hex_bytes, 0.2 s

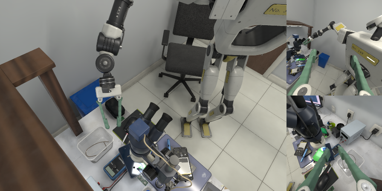R -91 685 350, 15 67 -72, -96 -8 -27, 30. L 688 326 444, -86 16 49, 48 -12 87, 124. Camera 960, 4 81 59, 100 -5 0

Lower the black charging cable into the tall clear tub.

8B275D7739088356C6C14800800800800800800000
